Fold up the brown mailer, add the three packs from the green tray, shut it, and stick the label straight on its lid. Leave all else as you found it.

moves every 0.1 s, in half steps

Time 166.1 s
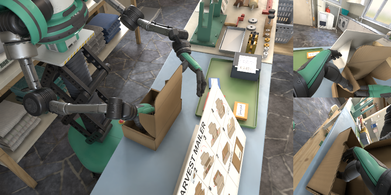C546 R487692392529594484555498584042t515518624i521575625m504575625r487576622l473578609e384658402 L523656406458561432414499552096t516514622i521395624m504394625r487393622l472395602e472641519

L499498496494500505500t499488502i500516501m500511500r500511500l500508504
L496498495t499485502i500515501m500512500r500512500l500508504
L496500495i500513500m500512500r500512500
L496502495t501491500i500513500m500512500r500512500l500505503
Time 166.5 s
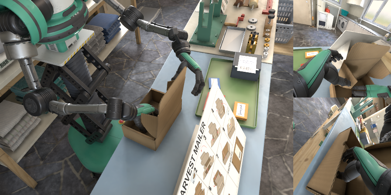C546 R487692392529594484555497584042t515518624i521575625m504575625r487576622l473578609e384658402 L523655406457558431415499552080t514502624i521411625m504405625r487405622l472403606e471642519

Ri502508502 L496504495t501492500i500512500m500512500r500512500l500509503
Lt501505500i500512500m500512500r500512500
L499502496i500512500m500512500r500512500l500510501
Ri502508501 L496502495i500512500m500512500r500512500l500507499
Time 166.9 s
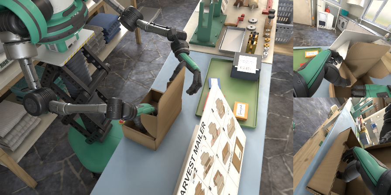C546 R487691392529594484555497584042t515518624i521575626m504575625r487576622l473578609e384658402 L521656405457558431415499552063t513503624i521428625m504422625r487422622l473415611e471642519

L496502495i500512500m500512500r500512500
L498502497i500511500m500512500r500512500l499508499
L496502495i500506500m500513500r500512500l499511500
Ri502509500 Lt502496501i500501499m500500499r500508500l500513500
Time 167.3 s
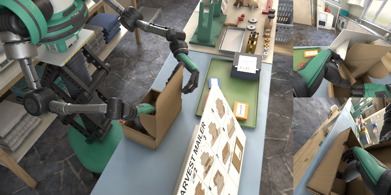C546 R487691392529594484555497584042t515518624i521575626m504575625r487576622l473578609e384658402 L520656405457558431415499552050t513505624i521442626m504437626r487437622l472426609e471643519

L498502494t502491502i500501499m500497499l500513500
L496502495t502489501i500503499m500498499
L498502497m500501500r500502500l500507500
L499502498r500502500
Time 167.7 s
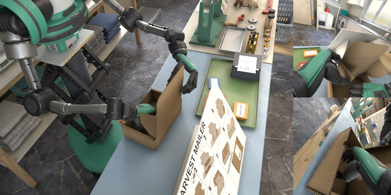C546 R487692391529594484555497583042t515518624i521575625m504575625r487576622l473578609e384658402 L519656405457558431415499552041t514496625i521444624m504436625r487442622l472440609e470643519

Rt500500501 L499502496r500502500
Ri501508501 L499502496t501497500i500503500m500502500r500502500l500502500
Rt499500501 L499502496t501496500r500503500l500502500
L498502497i499504499m500503500l500502500
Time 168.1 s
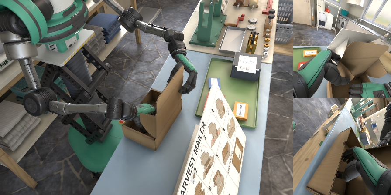C546 R487692392529594483555498583042t515519625i521575625m504575625r487576622l473578609e384658402 L518656404457558431415499552038t514495625i521445625m504438625r487444622l472443609e470644519

L498502497t502493500i499506499m500504500r500504500l500503500
Rt500499500 L499502496t502491500i499507499m500505500r500504500l500504500
L499502496t502486499i500511498m500508499r500506500l500506500
L498502497t502484499i500512497m500509499r500503499l500506500
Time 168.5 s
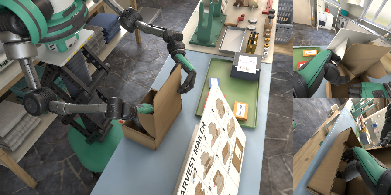C546 R487692392529594483555498583042t515519625i521575625m504575625r487576622l473578609e384658402 L518656404457558431414499552027t515489625i521450625m504444625r487449622l472447609e470644519

L498502497t501484498i499511496m500509499r501504498
Rt500499499 L499502496498500501500t501485498i499509496m500508499
L499502496t500486498i499507497m500508499r500501500
Ri502508502 L499500496t500488498i499506497
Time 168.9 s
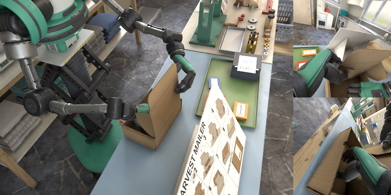C546 R487692392529594484555498584042t515518624i521575625m504575625r487576622l473578609e384658402 L517656404457557430414499552007t516477624i521457623m504454624r488452620l472451609e469644519

L498500497
Lt500491498i500502499m501502499
Rt500500501 L498502497t500493499
Ri502509501 Lt500495499i501501500e506496505
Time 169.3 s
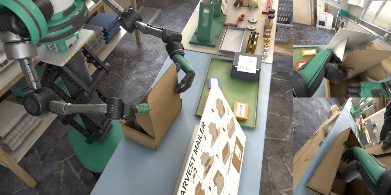C546 R487691392529594484555497584043t515518624i521575626m504575625r487576622l473578609e384658402 L516656404457557430414499552005t514475624i520457623m504455625r488452621l472451609e469645519

L498502497t500497500i500501500m500502499
Rt500501500 L496502495t500498500i500500501e508494507
Ri502509500 L496502495t500499500m500501499e510492507
Lt501500500i500499501m500501500e508494507
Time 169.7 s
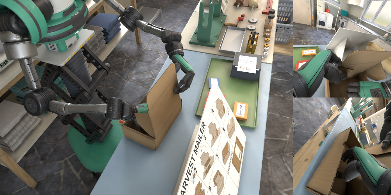C546 R487691392529594484555497584042t515518625i521575626m504575625r487576622l473578609e384658402 L516656404457557430414499552006t513476624i521456623m504454625r488452621l472451609e471643521

Ri501510500 L499502496501500502500
Lt502501500m500501500
Lr500499500
Lt502500500i500498500
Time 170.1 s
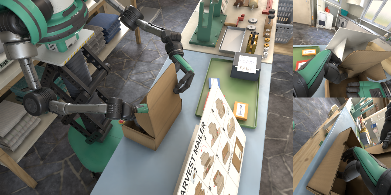C546 R487692391529594484555497583042t515519624i521576625m504575625r487576622l473578609e384658402 L516655404457557430414499552008t514478624i520455624m504454625r488452621l472451609e472643521

L500502497501500502500t501499500i500499500m500501500
Rt501499500i502508501 L500502497502496503500t500499500i500499500m500501500r500501500
L500500497505494506500t499500500m500499500r500499500l500499500
Ri502508502 L500498497503496508500t500501500i500497501m500498500l499498500
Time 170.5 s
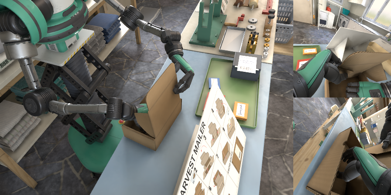C546 R487692391529594484555497584042t515519624i521576625m504575625r487576622l473578609e384658402 L516656404457558430413497550009t513479624i520457623m504454626r488451621l472451609e472643521

L500496497501498504500t501502500i500496502m500497500r500497500
L500492497500500500500t501502500i500494502m500497500r500497500l501498500
L502490499499504496500t502505499i500486501m500488500r500492500l501489500
L503486498498504494500t503509500i501471500m500476500r500481501l502474499
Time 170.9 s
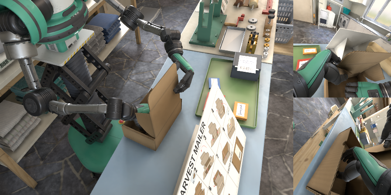C546 R487691391529594484555497584042t515518624i521575626m504575625r487576622l473578609e384658402 L515654403457558431414496550019t513483624i520450625m504448626r488447621l471446610e472642521

L504482499496504495500t503514499i500467497m500474499r500477500l503472498
L504478499t503513500i500477499m500486500r500483500l501483499
L504474499t502509499i500493500m500493499r500491500
L503472498t502504500i500502502m500498500
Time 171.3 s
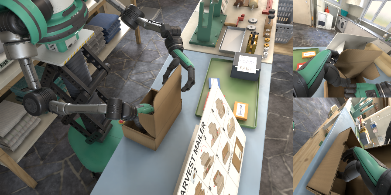C546 R487691391529594484555497584042t515518624i521575626m504575625r487576622l473578609e384658402 L515648403457557430415499552061t516498624i520419624m504425625r487424622l473420609e473641521

Ri501509500 L506474501t500498500
L510476510t499493501i500503501
L519482521t498491501e516490521
Ri501508501 L527488535t499492501e523484537
